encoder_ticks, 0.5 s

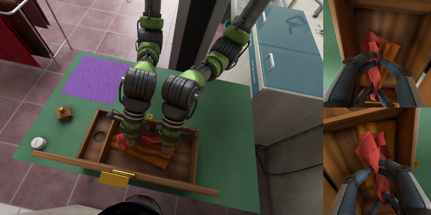R joints -8 26 93 -9 -80 -168, 666 -152 86, 0 0 -100, -100 8 0, 0, tips 0 -9 145, 12 6 145, -12 6 145. L joints -27 35 79 -18 -77 -154, 665 -43 88, 0 0 -100, 100 1 0, 0, tips 0 8 145, 12 -6 144, -12 -5 145. Torso joints 556. Base. Camera 833 -68 651, -48 -3 -88, -20 98 8
1953,2345,3104,1950,1143,134,0,0,-9,145,12,6,145,-12,6,145,1737,2442,2945,1845,1173,296,0,0,8,145,12,-6,144,-12,-5,145,556,0,0,2048

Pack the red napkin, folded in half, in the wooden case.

1945,2348,3154,1944,1098,132,0,0,-6,144,12,4,144,-12,5,145,1734,2440,3001,1841,1124,280,0,0,6,144,12,-4,144,-12,-4,144,557,0,0,2048
